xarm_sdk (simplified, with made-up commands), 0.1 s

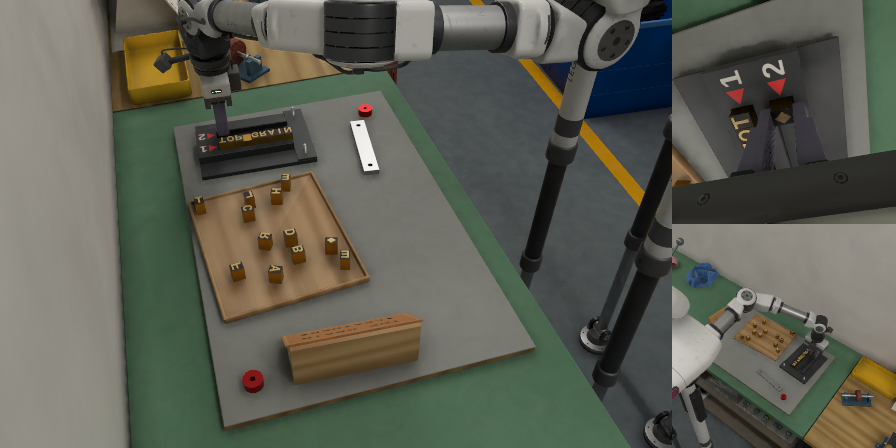R 774 -283 56, 0 -1 -100, -5 -100 1, 18. Base. Camera 822 780 772, -17 -71 -68, -96 26 -3
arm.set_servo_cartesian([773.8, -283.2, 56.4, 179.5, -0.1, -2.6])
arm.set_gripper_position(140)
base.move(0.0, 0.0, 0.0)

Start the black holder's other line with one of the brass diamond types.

arm.set_servo_cartesian([775.8, -283.2, 49.4, 179.5, -0.2, -2.6])
arm.set_gripper_position(2)
base.move(-0.3, -0.1, 0.0)
